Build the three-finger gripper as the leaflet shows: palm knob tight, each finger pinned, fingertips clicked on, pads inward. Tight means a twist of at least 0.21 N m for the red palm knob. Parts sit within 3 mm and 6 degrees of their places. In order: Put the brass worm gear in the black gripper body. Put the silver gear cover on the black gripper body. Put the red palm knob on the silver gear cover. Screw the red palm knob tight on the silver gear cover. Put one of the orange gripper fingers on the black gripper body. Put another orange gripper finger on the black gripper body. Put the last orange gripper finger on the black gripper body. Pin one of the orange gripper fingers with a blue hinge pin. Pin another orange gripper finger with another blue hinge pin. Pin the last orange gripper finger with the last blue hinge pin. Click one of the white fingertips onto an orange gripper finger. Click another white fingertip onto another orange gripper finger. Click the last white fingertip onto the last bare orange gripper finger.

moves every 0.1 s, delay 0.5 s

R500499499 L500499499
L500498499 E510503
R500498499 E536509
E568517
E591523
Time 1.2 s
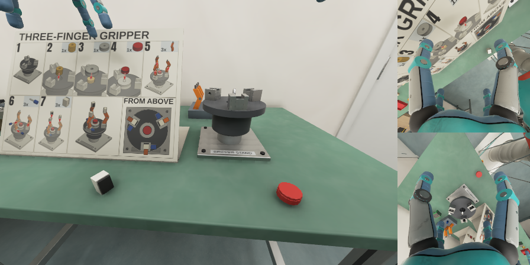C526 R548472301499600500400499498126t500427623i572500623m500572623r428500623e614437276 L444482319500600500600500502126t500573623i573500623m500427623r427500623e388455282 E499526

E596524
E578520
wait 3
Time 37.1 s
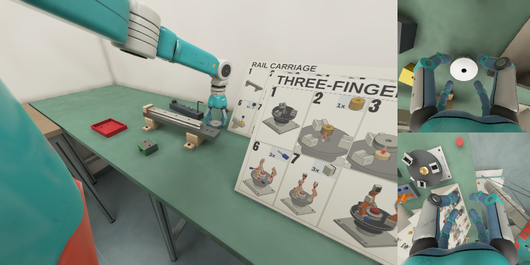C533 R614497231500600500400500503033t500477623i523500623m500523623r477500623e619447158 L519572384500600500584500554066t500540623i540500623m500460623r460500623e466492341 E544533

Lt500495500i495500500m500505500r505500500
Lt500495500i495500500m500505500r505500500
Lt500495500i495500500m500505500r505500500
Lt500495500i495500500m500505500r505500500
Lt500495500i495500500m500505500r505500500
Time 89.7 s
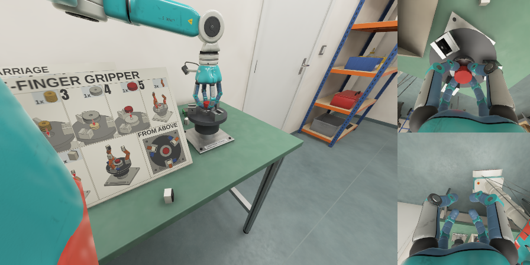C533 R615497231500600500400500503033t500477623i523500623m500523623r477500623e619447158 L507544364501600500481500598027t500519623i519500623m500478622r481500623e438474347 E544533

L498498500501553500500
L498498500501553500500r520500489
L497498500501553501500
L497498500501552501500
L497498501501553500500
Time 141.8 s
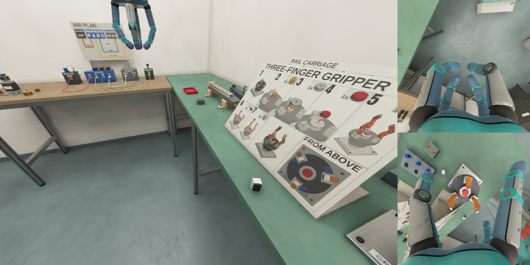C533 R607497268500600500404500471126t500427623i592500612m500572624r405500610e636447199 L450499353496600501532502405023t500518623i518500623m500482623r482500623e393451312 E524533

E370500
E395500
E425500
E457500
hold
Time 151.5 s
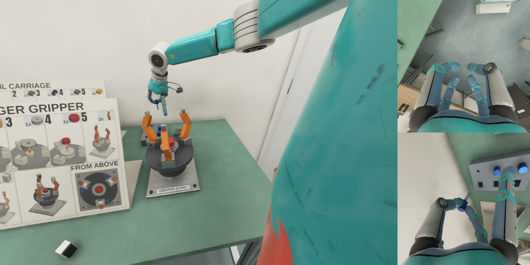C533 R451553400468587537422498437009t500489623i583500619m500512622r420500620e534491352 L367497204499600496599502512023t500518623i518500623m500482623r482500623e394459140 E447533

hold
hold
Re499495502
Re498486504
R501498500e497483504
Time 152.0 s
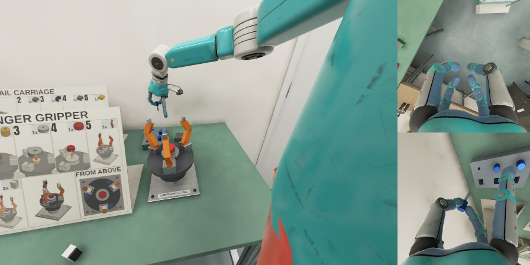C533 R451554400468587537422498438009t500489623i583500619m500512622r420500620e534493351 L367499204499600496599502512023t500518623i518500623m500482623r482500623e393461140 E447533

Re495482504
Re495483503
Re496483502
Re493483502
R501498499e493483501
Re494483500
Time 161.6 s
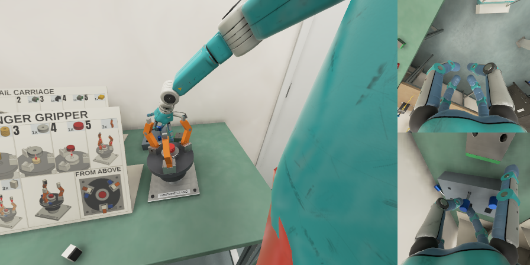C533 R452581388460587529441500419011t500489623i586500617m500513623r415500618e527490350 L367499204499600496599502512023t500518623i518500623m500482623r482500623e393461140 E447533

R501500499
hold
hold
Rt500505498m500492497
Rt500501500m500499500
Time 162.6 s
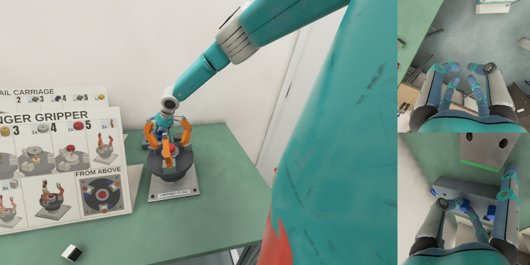C533 R452587388460587529441499419012t500489623i586500617m500514623r415500618e525494349 L367499204499600496599502512023t500518623i518500623m500482623r482500623e393461140 E447533

Ri506500496r495500496
Ri508500494m500500501
Rr491500493
Ri505500496r491500493
R501498499i504500497
Rr495500495
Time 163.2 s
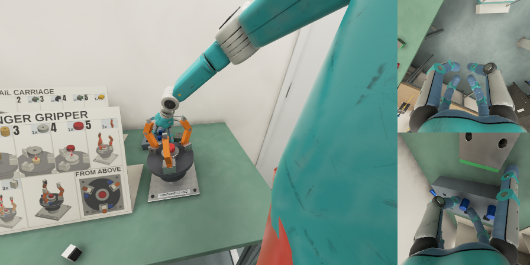C533 R452587388460587529441499419021t500484623i586500617m500518623r415500617e525494349 L367499204499600496599502512023t500518623i518500623m500482623r482500623e393461140 E447533

Ri502500498
R501498500i502500498r498500498
Rr498500498
Ri503500497r498500498
Rt500504500i502500498m500494499r497500497
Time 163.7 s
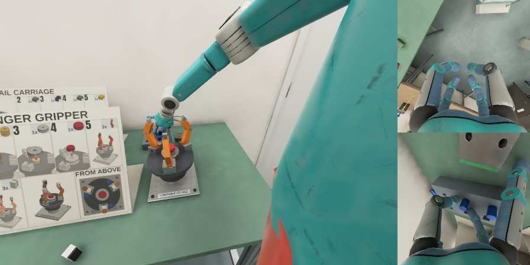C533 R452587388460587529441499419023t500482623i594500611m500518623r407500611e525494349 L367499204499600496599502512023t500518623i518500623m500482623r482500623e393461140 E447533

R501498499
Rt500504500m500494500
Rt500504500m500495500
Rm500501500
Rt500503498i502500498m500495497r497500497
Rt500506496i499500500m500489493r499500499
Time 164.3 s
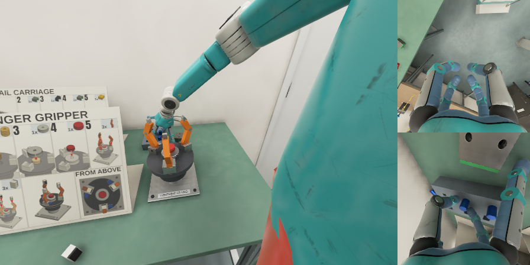C533 R452587388460587529441499419021t500483623i594500610m500517623r407500612e525494349 L367499204499600496599502512023t500518623i518500623m500482623r482500623e393461140 E447533

Rt500509495i497500503m500484491r502500502
Ri495500504r504500503
Ri496500503m500487493r505500503
Ri496500503r504500503
Rt500509495i496500502r505500504
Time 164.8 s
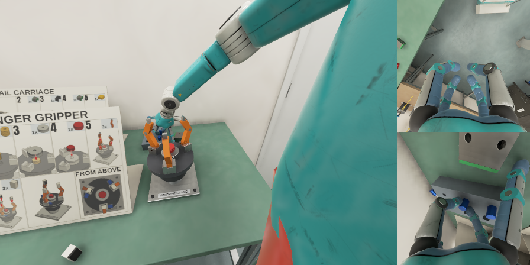C533 R452587388460587529441499419013t500487623i593500611m500513623r407500612e525494349 L367499204499600496599502512023t500518623i518500623m500482623r482500623e393461140 E447533

Ri497500502r506500504
Ri498500502r503500502
R501495499i495500503
R501490499i497500502r501500500
R501487500i500500499r501500500
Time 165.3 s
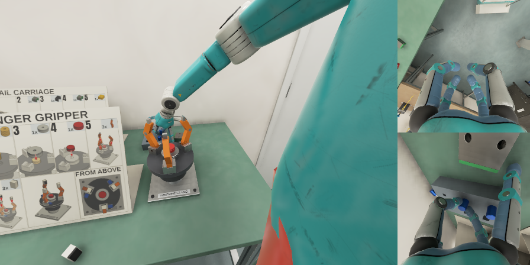C533 R452587388460587529441499419011t500487623i587500616m500512622r413500616e525494349 L367499204499600496599502512023t500518623i518500623m500482623r482500623e393461140 E447533

R501486500
R500488500r503500502
Rr504500502
R501497499
hold
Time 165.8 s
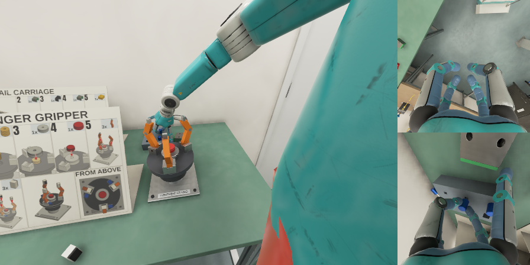C533 R452584387460587529441500419011t500487622i580500621m500512622r418500619e526493349 L367499204499600496599502512023t500518623i518500623m500482623r482500623e393461140 E447533

hold
R501493499r502500501
R501488499
R500484500
R499483499499501500500
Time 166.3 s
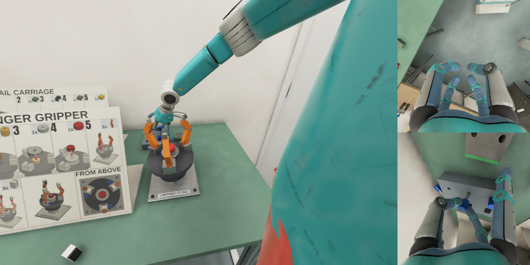C533 R452581388460587529441499419011t500487622i581500620m500512622r422500621e527490351 L367499204499600496599502512023t500518623i518500623m500482623r482500623e393461140 E447533

R494482490495503495500
R490482481491504488500
R488481474489505485500
R490482472488506484500
R496482471488506484500
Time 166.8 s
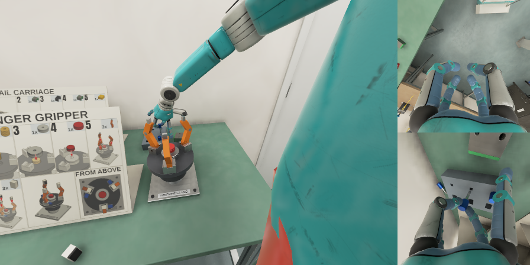C533 R452577388460587529441499419011t500487622i581500620m500512622r424500622e528487352 L367499204499600496599502512023t500518623i518500623m500482623r482500623e393461140 E447533

R502483470488505483500
R509485471489506483500
R513487472490506483500
R519490474490506483500
R523492477490506483500
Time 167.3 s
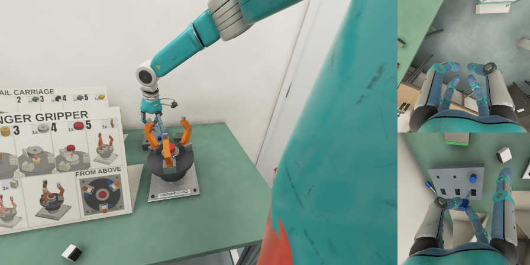C533 R448568376483597515434500425011t500487622i581500620m500512622r424500622e520482350 L367499204499600496599502512023t500518623i518500623m500482623r482500623e394461140 E447533

R526494479490506482500
R527496481491506482500
R528497483491505482500
R529498484491505482500
R528499486492505483500
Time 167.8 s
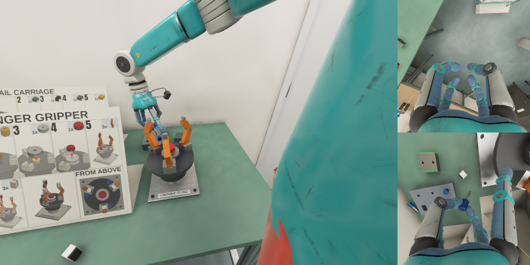C533 R455562360515599495428508431011t500487622i581500620m500512622r424500622e512479346 L367499204499600496599502512023t500518623i518500623m500482623r482500623e393461140 E447533

R524499488494504485500
R515498492496502491500
hold
Rm500488494r501500500
hold
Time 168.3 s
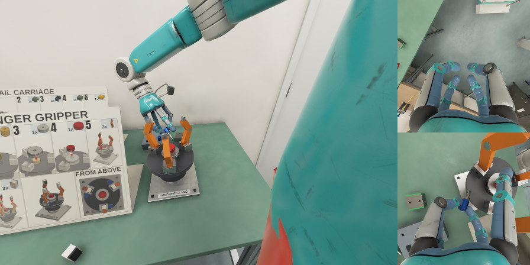C533 R471561350545586476426521436011t500487622i581500620m500512622r424500622e509482344 L367499204499600496599502512023t500518623i518500623m500482623r482500623e393461140 E447533

R501499499
R503500497501500500500
R506500496
R506500496
R505501496
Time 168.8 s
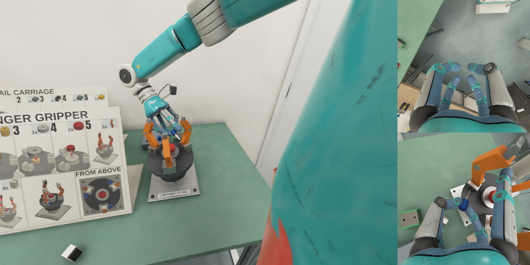C533 R476561348553579471427526437011t500488622i581500620m500512622r425500622e509484343 L367499204499600496599502512023t500518623i518500623m500482623r482500623e393461140 E447533

R504501497
R503502498
R502503500
R502504501
R502504501
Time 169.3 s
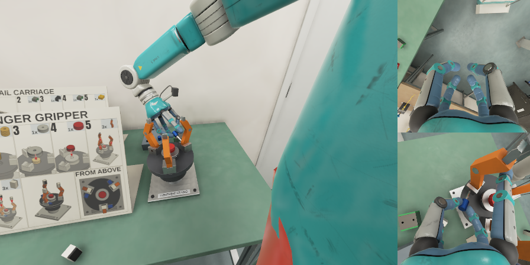C533 R478562347554579471427527437011t500488622i581500620m500512622r425500622e510484344 L367499204499600496599502512023t500518623i518500623m500482623r482500623e393461140 E447533

R502504501
R502504501
R502503500
R501501499
hold
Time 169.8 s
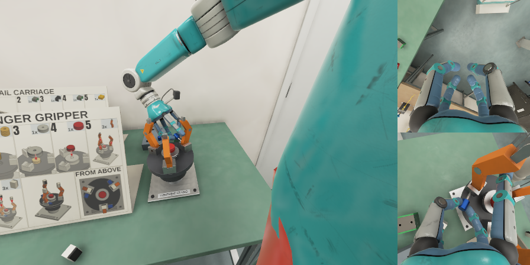C533 R479565346554579471427527437011t500488622i581500620m500512622r425500622e511485345 L367499204499600496599502512023t500518623i518500623m500482623r482500623e393461140 E447533

hold
hold
R504498496
R507498492e504493505
R508498491
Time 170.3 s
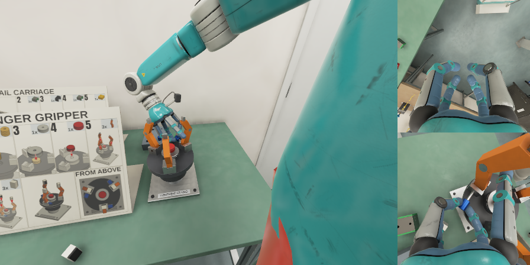C533 R479567347554579471427527437011t500488622i581500620m500512622r425500622e510487344 L367499204499600496599502512023t500518623i518500623m500482623r482500623e393461140 E447533

R508498491500500500500
R507499492
R506498494
hold
hold
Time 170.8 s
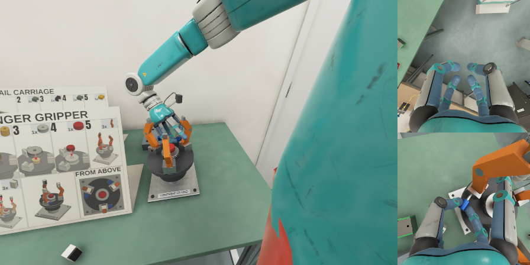C533 R481567345554579471427527437011t500488622i581500620m500512622r425500622e511485345 L367499204499600496599502512023t500518623i518500623m500482623r482500623e393461140 E447533

hold
Rt500506497i503500498m500490495
Rt500502499i501500499m500497499
R502499498t500499500i501500500m500501500
Rt500498500m500502500
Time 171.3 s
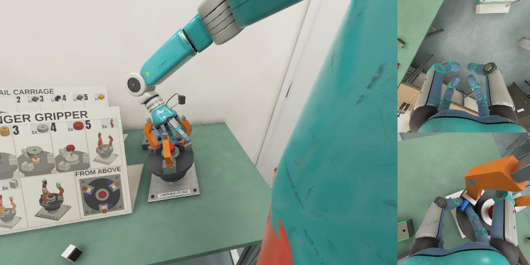C533 R483567342554579471427527437010t500488622i581500620m500512622r425500622e514483347 L367499204499600496599502512023t500518623i518500623m500482623r482500623e394461140 E447533

Rt500497500m500503500
hold
Rt500498500i503500498m500503500r496500498
Rt500498500i509500494r489500494
R500497500t500498501r488500494
R496491502t500498501i508500494m500502501r489500493
R492484504i505500496r489500493
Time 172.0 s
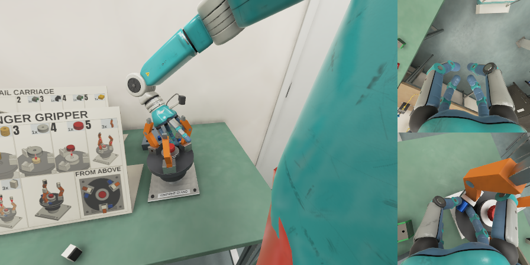C533 R483567342554579471427527437016t500485622i581500620m500514623r425500622e514483347 L367499204499600496599502512023t500518623i518500623m500482623r482500623e393461140 E447533

R488480506r491500493
R487478507i504500497r493500494
R492485504
Rr498500498
Ri503500497
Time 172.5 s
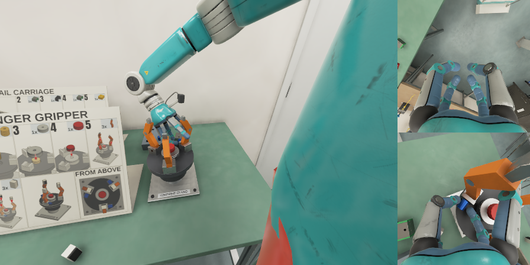C533 R482565343554579471427527437021t500482623i590500614m500517623r413500615e514483347 L367499204499600496599502512023t500518623i518500623m500482623r482500623e393461140 E447533

R501498500i503500497
R500496500500499501500i503500497
R497484504500496507500i502500498
R494471509500493515500
R490462515500490520500
R487461520501488523500i502500498
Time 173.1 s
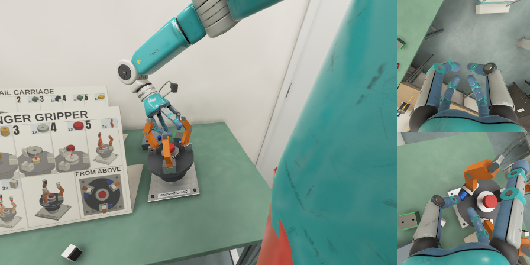C533 R478558345554579471427527437022t500482623i593500611m500518624r404500609e511480346 L367499204499600496599502512023t500518623i518500623m500482623r482500623e393461140 E447533

R482468525502487523500i502500498
R478478530503487522500i502500498
R477495532504487522500
R479512531505487522500
R484528525506486522500
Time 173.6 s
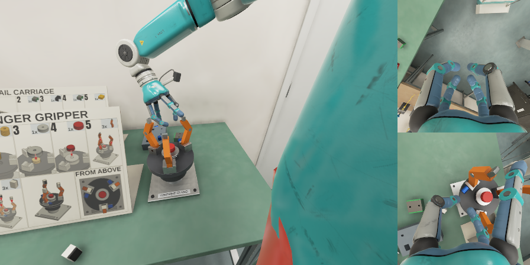C533 R474548349540588476430513430022t500482623i592500612m500518624r404500608e518471350 L367499204499600496599502512023t500518623i518500623m500482623r482500623e393461140 E447533

R488537519507486522500
R491542514508486521500
R493545510510486521500
R495546507511486521500
R497545506511487519500
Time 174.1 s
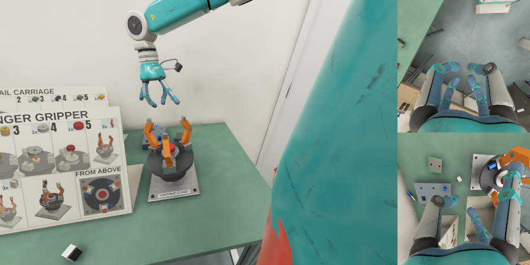C533 R463541363508599486446493416022t500482623i590500614m500518624r404500608e527467353 L367499204499600496599502512023t500518623i518500623m500482623r482500623e393461140 E447533

R498538504510490516500
R498529503508492513500
R499516501505496507500
R501505500502499503500
R501498499500500501500
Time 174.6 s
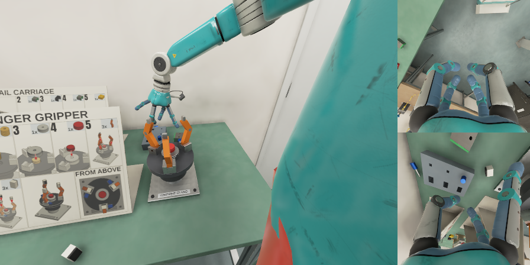C533 R455565374468595500476491403022t500482623i590500614m500518624r404500608e535481354 L367499204499600496599502512023t500518623i518500623m500482623r482500623e393461140 E447533

hold
R501499499
R500506500
R500512500500499500500
R501512500
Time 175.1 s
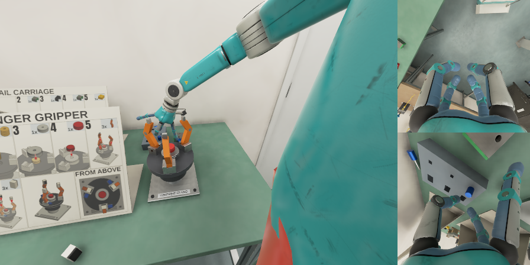C533 R454578376450587506489500401022t500482623i590500614m500518624r404500608e538491353 L367499204499600496599502512023t500518623i518500623m500482623r482500623e393461140 E447533

R501510499
R501509499
R500508499
R500504500
hold
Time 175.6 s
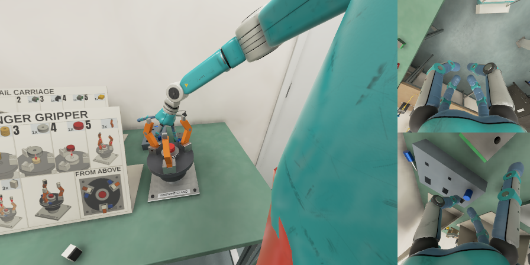C533 R454581376450587505489500401022t500482623i590500614m500518624r404500608e537494352 L367499204499600496599502512023t500518623i518500623m500482623r482500623e393461140 E447533

hold
hold
Rt500505500i506500495m500494500
hold
Rt500505500i506500495m500494499
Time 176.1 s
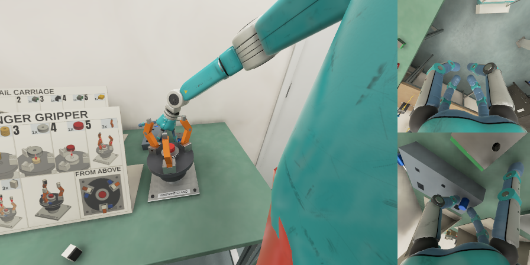C533 R454586376450587505489499401022t500482623i590500614m500518624r404500608e536498350 L367499204499600496599502512023t500518623i518500623m500482623r482500623e393461140 E447533

Rt500505500m500493499
Rt500502499m500496498
Rt500506497i499500500m500490495r501500502
Rt500510494i496500503m500484491r504500503
Rt500512493i495500504m500483490r505500504
R501496499i495500504r505500504
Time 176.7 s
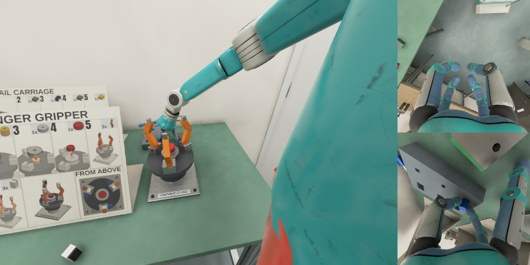C533 R454586376450587505489499401014t500486623i595500610m500514624r404500608e536498350 L367499204499600496599502512023t500518623i518500623m500482623r482500623e393461140 E447533

R501491499i495500504r505500504
R501486500i495500504r505500504
R501485500i494500504r506500504
R500488500i494500504r506500504
R501493499i494500504r506500504
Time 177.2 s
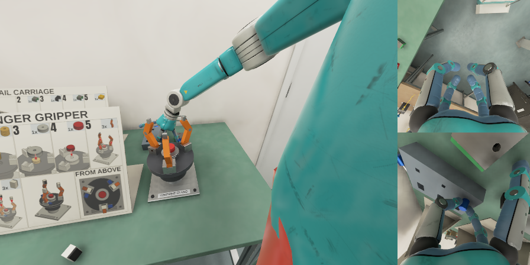C533 R454586376450587505489499401010t500488623i592500612m500512623r408500611e536498350 L367499204499600496599502512023t500518623i518500623m500482623r482500623e393461140 E447533

Ri494500503r506500503
R501498500i495500503r506500503
Rr506500503
R500496499i496500502r505500502
R501491499
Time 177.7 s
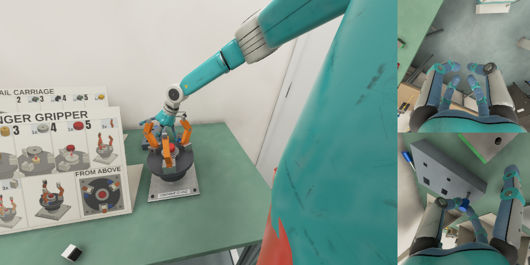C533 R454581376450587505489500401010t500488623i585500617m500512623r415500617e537494352 L367499204499600496599502512023t500518623i518500623m500482623r482500623e393461140 E447533

R501486500i499500500r502500501
R500484500i499500500
R502477496503500498500i498500500
R505467488507501494500
R506457482511501490500
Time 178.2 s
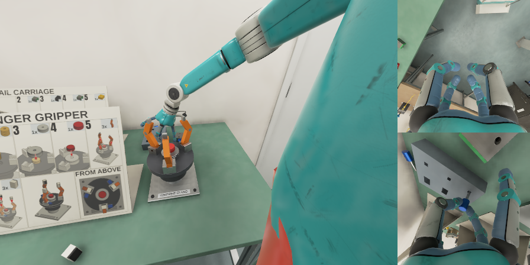C533 R454580376450587505489500401010t500488623i578500621m500512623r424500621e537494352 L367499204499600496599502512023t500518623i518500623m500482623r482500623e393461140 E447533

R508453480513500488500
R511452480513499488500e500462503
R514453481512497487500
R516455480510493485500
R519458479507489484500
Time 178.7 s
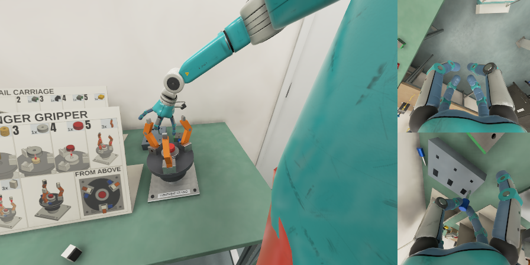C533 R455570373454588509489505401010t500488623i575500622m500512623r424500622e539484355 L367499204499600496599502512023t500518623i518500623m500482623r482500623e393461140 E447533

R522463476503486483500
R523468473499484484500
R520474467497484485500
R515478460497485486500e494483497
R508482454499487488500e483486496
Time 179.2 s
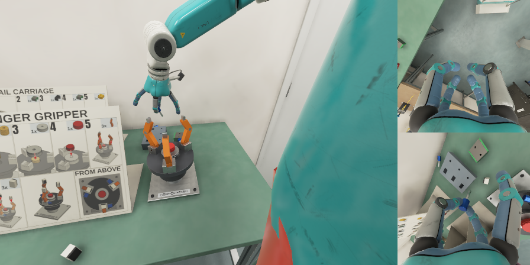C533 R463543362476592530502531405010t500488623i575500622m500512623r425500622e540463356 L367498204499600496599502512023t500518623i518500623m500482623r482500623e393461140 E447533

R501486451502490490500e471490494
R494494450506491492500e458495491
R488501451509490492500e446500486
R485512457511488492500e439509480
R484523467512485492500e442516477
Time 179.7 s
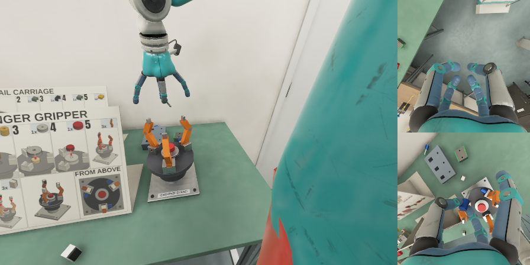C533 R473530345494597525536526410010t500488623i575500622m500512623r425500622e541453355 L367499204499600496599502512023t500518623i518500623m500482623r482500623e393461140 E447533

R485532478511483492500e451521477
R487538488510481492500e461524479
R489540495509481492500
R490541499508481491500
R492538501507482491500
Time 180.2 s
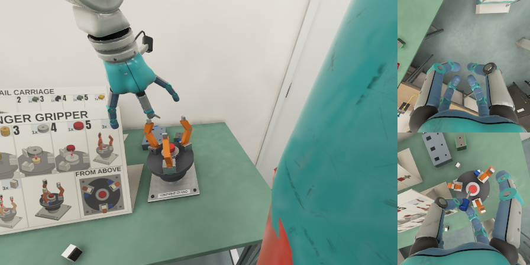C533 R469532321502592539558531424010t500488623i575500622m500512623r425500622e517452348 L367499204499600496599502512023t500518623i518500623m500482623r482500623e393461140 E447533

R494530502506485493500
R496519501504490496500
R499508500
hold
R501498500500500500500
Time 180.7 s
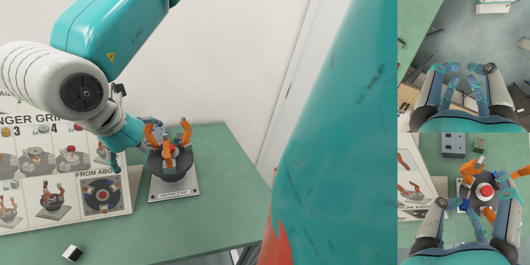C533 R462554317500583555584530455010t500488623i575500622m500512623r425500622e497466336 L367500204499600496599502512023t500518623i518500623m500482623r482500623e393461140 E447533

hold
hold
R502499501
R504500504501501499500
R504501506
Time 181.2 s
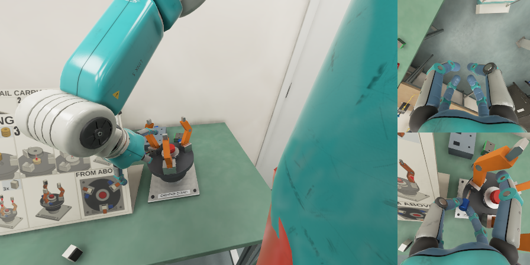C533 R460562317498581559590527467010t500488623i575500622m500512623r425500622e493472332 L367499204499600496599502512023t500518623i518500623m500482623r482500623e393461140 E447533

R503501505
R501501503
R500502501
R500503500
R499503499
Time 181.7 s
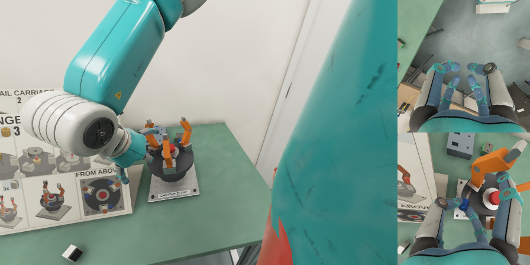C533 R461562319499580560590526466010t500488623i575500622m500512623r425500622e493473333 L367499204499600496599502512023t500518623i518500623m500482623r482500623e393461140 E447533

R499503499
R499504500
R499504501
R499504501
hold
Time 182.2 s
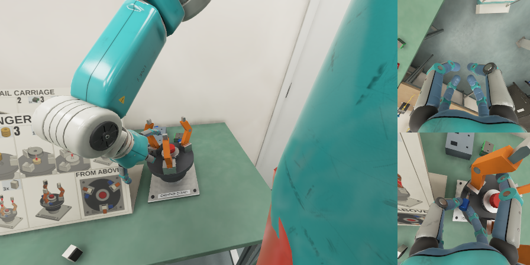C533 R461564320499580560590526466010t500488623i575500622m500512623r425500622e494474333 L367500204499600496599502512023t500518623i518500623m500482623r482500623e393461140 E447533

R501500501
hold
hold
R501498500
R501498501
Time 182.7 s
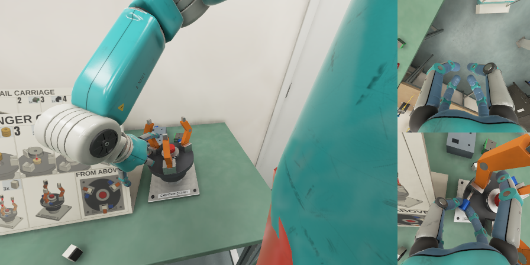C533 R460567320499580560590526466010t500488623i575500622m500512623r425500622e493476332 L367500204499600496599502512023t500518623i518500623m500482623r482500623e393461140 E447533

hold
R501499501
hold
hold
R502498504
